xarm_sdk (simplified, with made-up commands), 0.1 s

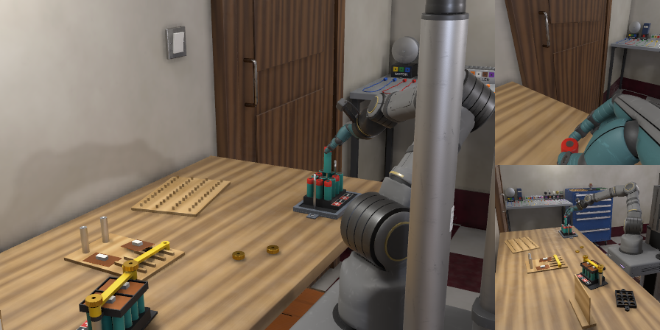R 361 -457 142, 68 18 -71, 26 -96 0, 5, tips 13 28 104, 13 54 105, 5 38 52. Base. Camera -256 895 573, 51 -80 -30, -85 -53 -3
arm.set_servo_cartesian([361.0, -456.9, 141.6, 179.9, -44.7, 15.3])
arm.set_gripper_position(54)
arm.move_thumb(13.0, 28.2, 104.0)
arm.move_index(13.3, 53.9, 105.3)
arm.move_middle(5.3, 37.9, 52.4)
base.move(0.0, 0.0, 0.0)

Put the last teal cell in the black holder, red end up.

arm.set_servo_cartesian([360.9, -455.5, 140.4, 177.4, -44.8, 17.1])
arm.set_gripper_position(0)
arm.move_thumb(13.9, 37.9, 100.9)
arm.move_index(14.7, 43.3, 102.3)
arm.move_middle(5.2, 38.0, 52.3)
